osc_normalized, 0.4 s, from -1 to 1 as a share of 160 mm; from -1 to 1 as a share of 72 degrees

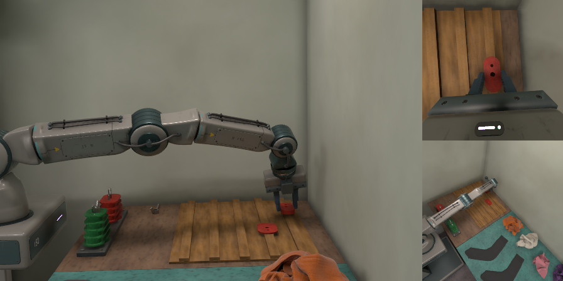R 803 203 40, 10 42 -90, 99 1 12, 38. Base. Camera 605 -1321 478, -1 99 -16, 100 0 -3

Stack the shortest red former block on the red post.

[-0.293, 0.019, 0.259, 0.005, -0.004, 0.104, 0.49, 0.000, 0.000, 0.000]
